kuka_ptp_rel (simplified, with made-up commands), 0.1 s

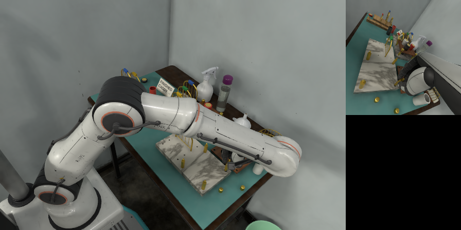R joints 42 29 87 15 92 -142, 563 -250 98, 4 9 -100, 54 84 9, 2, tips 22 54 176, 34 78 178, 9 75 178, -14 61 79, -31 59 72. Torso joints 362. Base. Camera 44 -465 808, 51 52 -69, 75 -66 5

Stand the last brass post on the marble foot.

PTP_REL {A1 0.07, A2 0.15, A3 -0.01, A4 0.03, A5 -0.07, A6 -0.11}
GRIP(0.0)
